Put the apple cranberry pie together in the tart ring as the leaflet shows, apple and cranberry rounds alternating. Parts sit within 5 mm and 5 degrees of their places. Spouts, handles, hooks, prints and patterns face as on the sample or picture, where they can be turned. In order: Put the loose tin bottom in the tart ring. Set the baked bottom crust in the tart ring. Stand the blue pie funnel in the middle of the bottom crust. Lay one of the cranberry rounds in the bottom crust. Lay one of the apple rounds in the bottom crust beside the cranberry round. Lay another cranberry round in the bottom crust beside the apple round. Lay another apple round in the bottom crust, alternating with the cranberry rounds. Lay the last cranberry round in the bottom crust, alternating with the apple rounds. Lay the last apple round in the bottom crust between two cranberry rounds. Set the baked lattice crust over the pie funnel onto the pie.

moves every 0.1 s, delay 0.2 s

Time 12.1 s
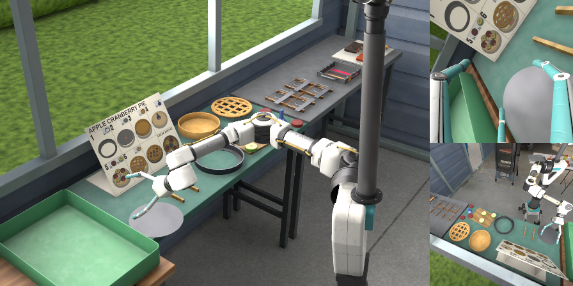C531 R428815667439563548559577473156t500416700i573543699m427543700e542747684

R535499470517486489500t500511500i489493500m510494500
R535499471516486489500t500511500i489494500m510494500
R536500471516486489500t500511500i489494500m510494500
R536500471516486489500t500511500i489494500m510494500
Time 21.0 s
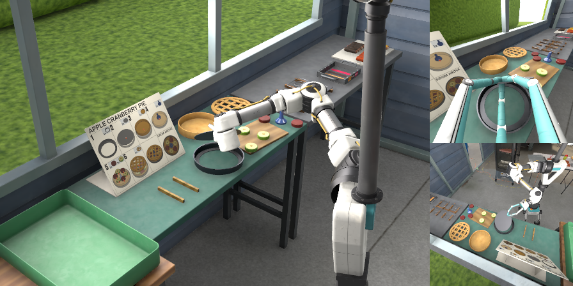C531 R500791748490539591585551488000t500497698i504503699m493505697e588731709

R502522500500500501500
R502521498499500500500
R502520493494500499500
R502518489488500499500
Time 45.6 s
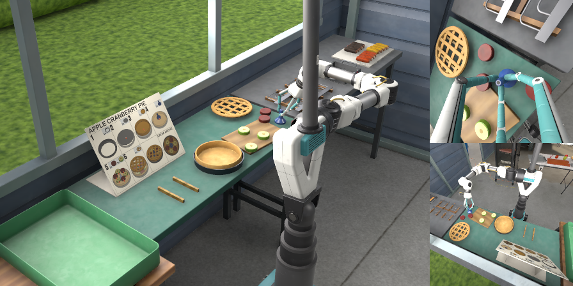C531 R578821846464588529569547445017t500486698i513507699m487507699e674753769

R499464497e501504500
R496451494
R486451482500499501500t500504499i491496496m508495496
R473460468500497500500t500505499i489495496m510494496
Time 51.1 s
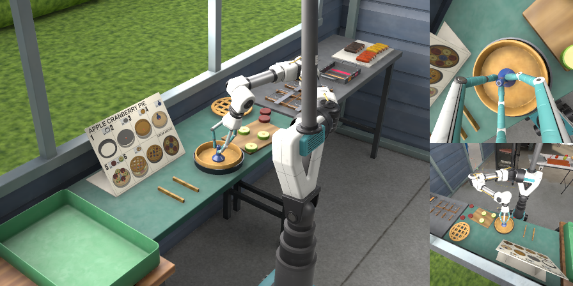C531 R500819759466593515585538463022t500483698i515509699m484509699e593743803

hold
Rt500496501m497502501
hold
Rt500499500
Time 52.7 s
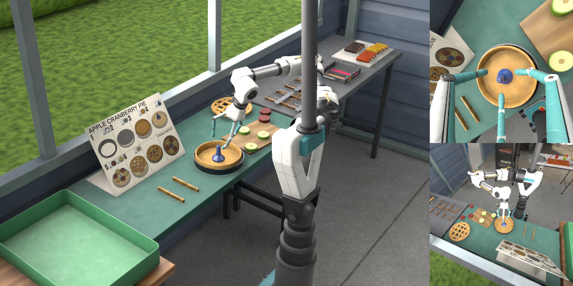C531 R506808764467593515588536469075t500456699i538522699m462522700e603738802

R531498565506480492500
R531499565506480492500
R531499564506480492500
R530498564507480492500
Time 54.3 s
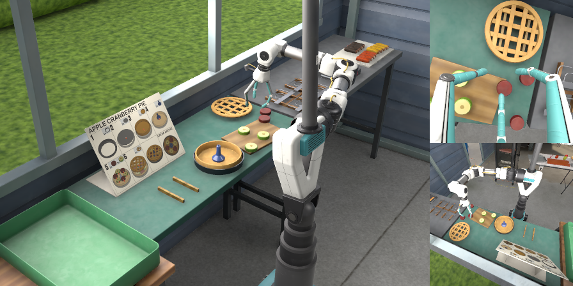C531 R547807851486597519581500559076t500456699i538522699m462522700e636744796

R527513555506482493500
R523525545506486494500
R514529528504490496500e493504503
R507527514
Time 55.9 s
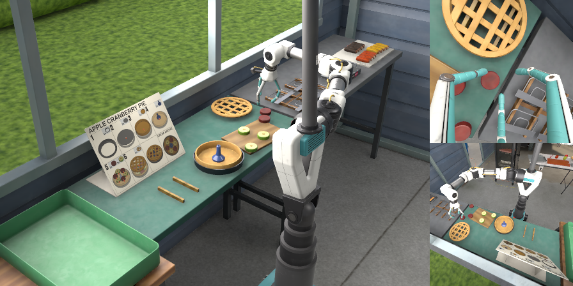C531 R558818875491597524563487577076t500456699i538522699m462522700e632746797

hold
R500505498
R500513498
R500523498
R500529499
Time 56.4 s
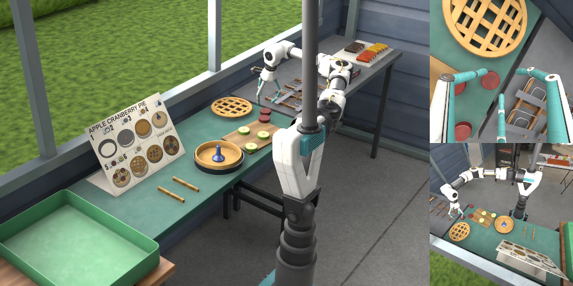C531 R558819875491597524563487577076t500456699i538522699m462522700e632746798

R500526499
R500520498
R500510498
hold
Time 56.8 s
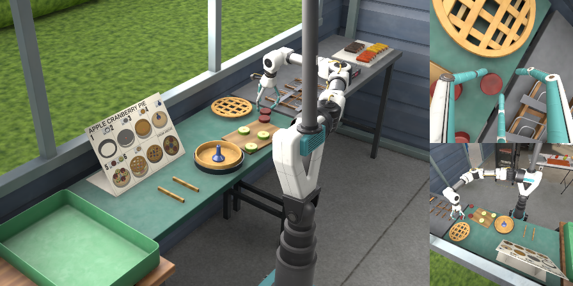C531 R558828875491597524563487577076t500456699i538522699m462522700e631749798

hold
Rt500503500i498498500m502498500
Rt500508500i493496500m507496500
Rt500501500i499499500m501499500
Rt500505499i493496499m507496499
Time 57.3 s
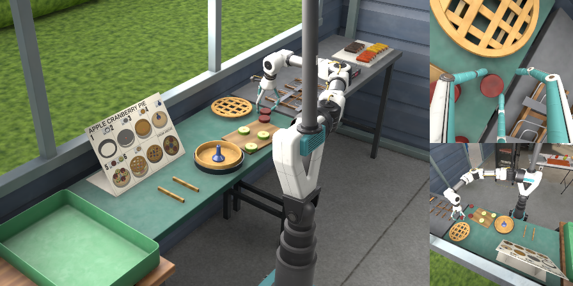C531 R558830875491597524563487577073t500457699i537522699m463521700e631749798

Rt500506499i492496499m508495498
hold
Rt500506500i495497500m507495499
Rt500506499i497498500m506494499
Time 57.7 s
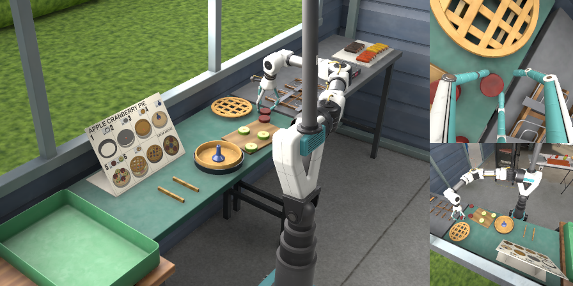C531 R558830875491597524563487577059t500462699i529517698m469519699e631749798

Rm506493499
Rm505493499
hold
hold
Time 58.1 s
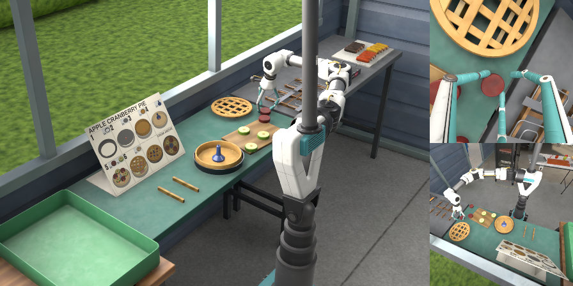C531 R558830875491597524563487577055t500464699i525515698m470520699e631749798

R500492498
R500483498
R500466498
R499452497
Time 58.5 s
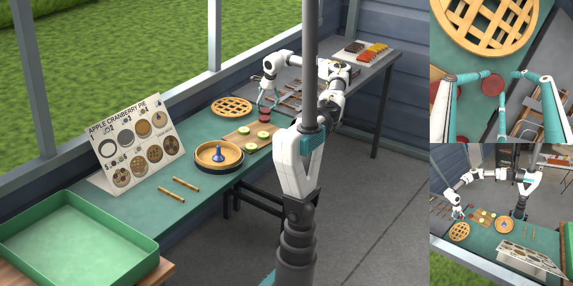C531 R558828875491597524563487577055t500464699i525515698m469520699e632749798

R495442491
R488443481
R478456467
R469473454e498493500
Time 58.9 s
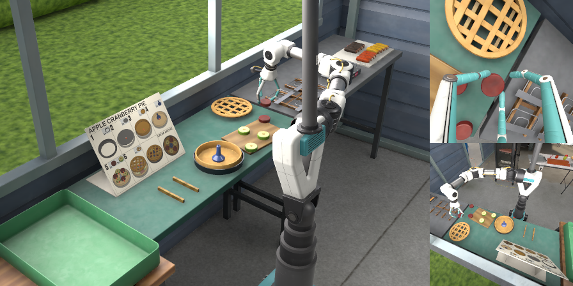C531 R556812873490597524563487577055t500464699i525515698m469519699e632745797

R463488446m505492499e496494501
R461495443500500500500
R460498442
R460499442
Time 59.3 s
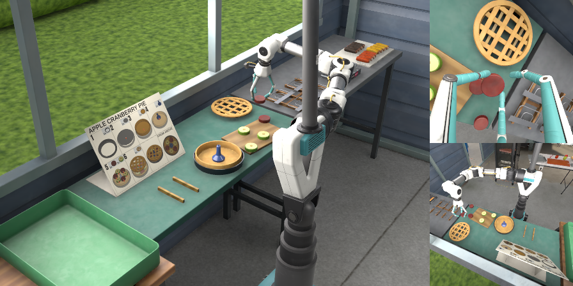C531 R545806857490596525563487577055t500464699i525515698m469519699e631743798

R459499442
R460499442
R460498442e476493506
R460498442
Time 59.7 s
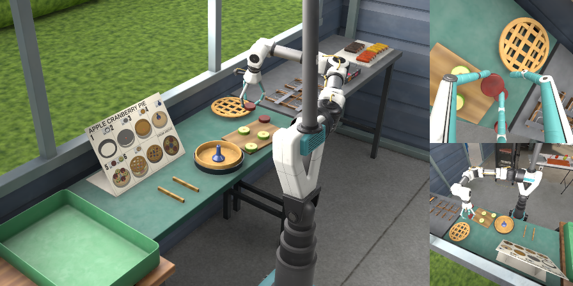C531 R532806838491596525563486577055t500464699i525515698m469519699e625742799

R460498442
R460499442
R460500442
R460499442e459494504
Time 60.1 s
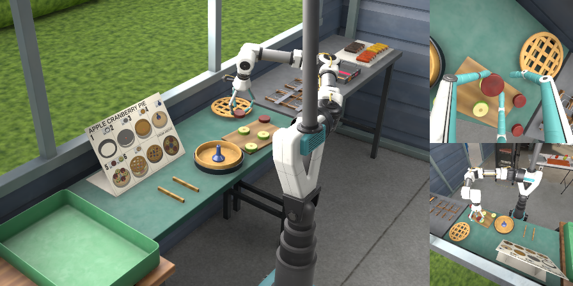C531 R519806819491596525563487577055t500464699i525515698m469519699e614739801

R460498442500500501500e457492502
R460498442e454491500
R460499442
R461501442
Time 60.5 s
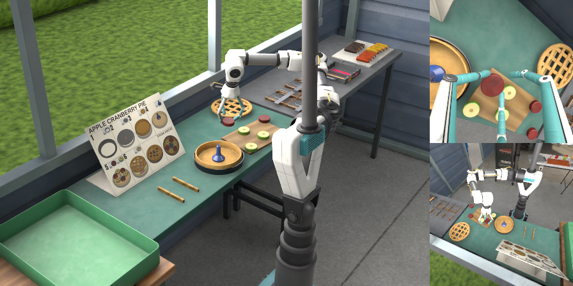C531 R505806801490596525563487577055t500464699i525515698m469519699e599736802

R465511448
R470520456
R481525471
R490522484
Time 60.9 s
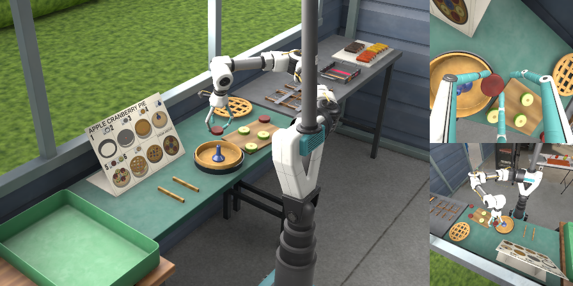C531 R493809783490596525563487577055t500464699i525514698m469519699e582736800

R497515493
hold
hold
hold
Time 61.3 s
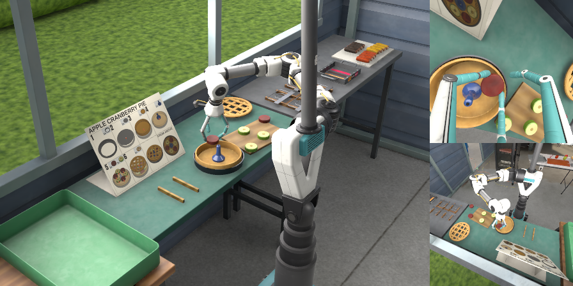C531 R491815779490596525563487577055t500464699i525515698m469519699e578738800

hold
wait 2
R501505498
R501513498
R502523497
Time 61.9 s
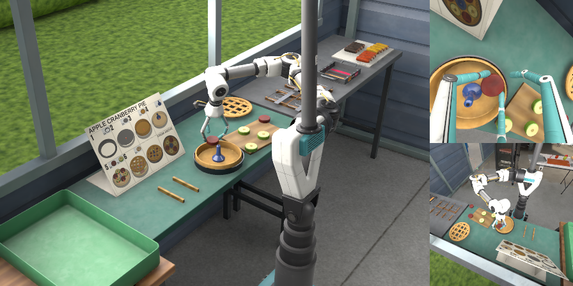C531 R491815779490596524563487577055t500464699i525515698m469519699e578739800

R501529498
R501526497e498510500
R500520498
R500511498
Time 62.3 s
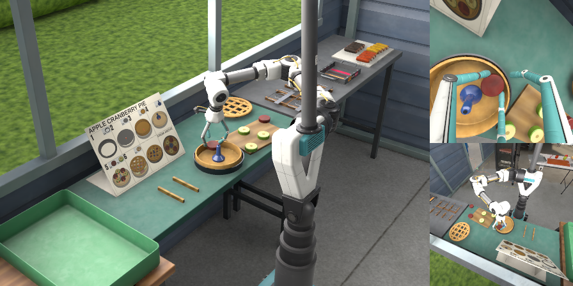C531 R491824779490596524563487577055t500464699i525515698m469519699e577743800

R500505498500500500500t500504500m504494499
Rt500501500m501498500
Rt500499500m499500500
Rt500499500i501501500m499501500
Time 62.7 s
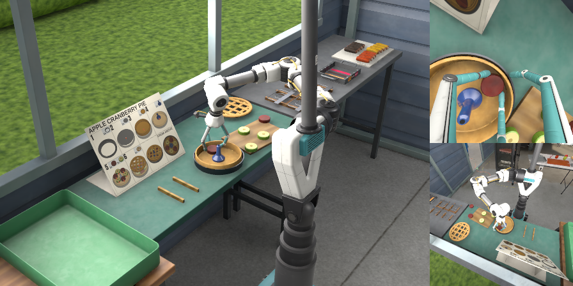C531 R491827779490596524563487577055t500463699i525515698m468519699e577743800

Rt500498500i502501500m498501500
Rt500498500i503502500m498501500
Rt500496500i506503500m496502500
Ri509505501m497501500
Rt500499500
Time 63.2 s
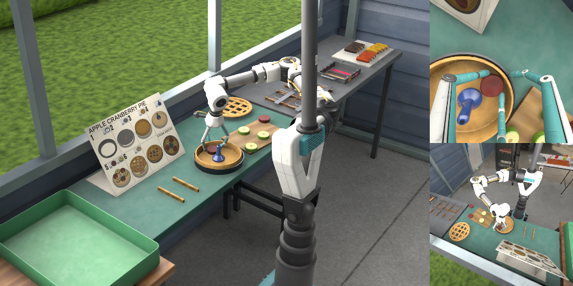C531 R491827779490596524563487577061t500460699i527516698m466520699e577743800

Ri505503501
hold
hold
hold
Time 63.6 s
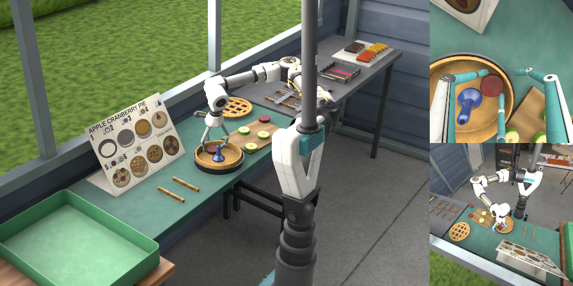C531 R491827779490596524563487577070t500459699i536521700m464521699e577743800

hold
R501499499
hold
hold
R500499499
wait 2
R500492499
R500483499
R500467499
R502455498500501500500t500497500i503501500m498501500
R510450499500507500500
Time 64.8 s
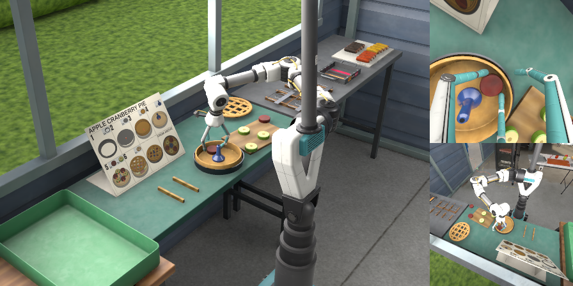C531 R491825779490597524563487577070t500459699i536521700m464521699e578741800

R521454500500513499500
R529467501500519499500i501501500
R534480501500521500500
R536491501500523500500
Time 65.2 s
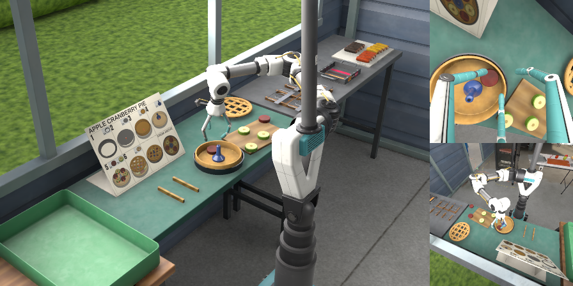C531 R495810779492597525569487571075t500456699i538522699m462522699e581735800

R537496502500523500500
R537498502500524499500e524498503
R537499501500523499500
R536499501500523499500
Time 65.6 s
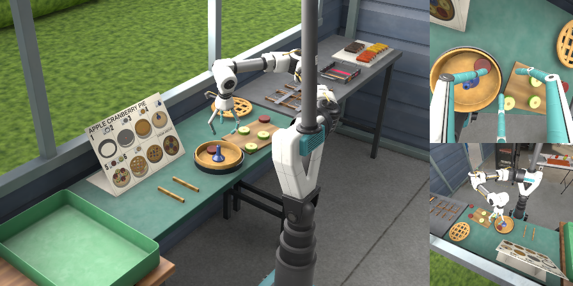C531 R508806781499597526585488551075t500456699i538522699m462522699e589735801

R536499502501523499500
R536498502500524500500
R537499502500524500500
R537499502500524500500
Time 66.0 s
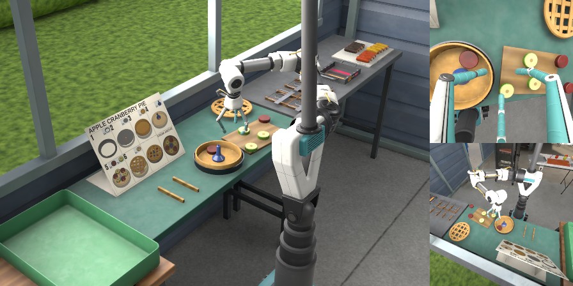C531 R520806782506597525595487527075t500456699i538522699m462522699e596735802

R537502502500523499500
R535509502500522499500
R532516501500520499500
R523520501500514500500
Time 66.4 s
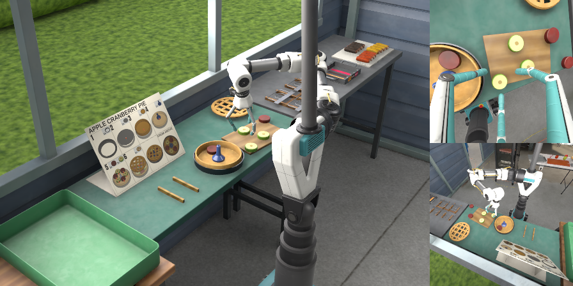C531 R533807783512597523599487500075t500456699i538522699m462522699e606737802

R513519500500508500500
R505514499
hold
hold
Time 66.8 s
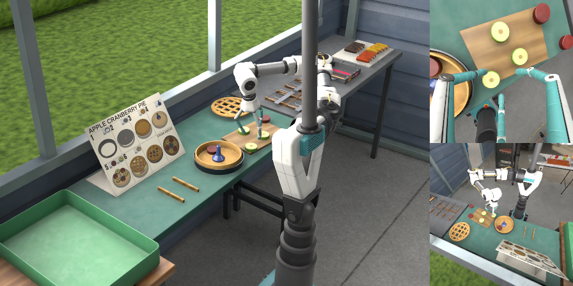C531 R540813783516597520598487485075t500456699i538522699m462522699e611740802

hold
hold
R500505498
R501513498501500500500
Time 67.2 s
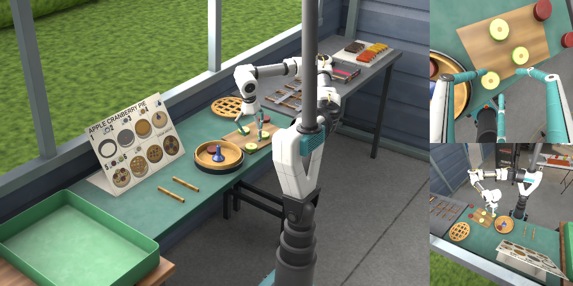C531 R540815783516597520598487484075t500456699i538522699m462522699e610741802

R501523498e500507500
R501529498e500508500
R501527499
R500521499
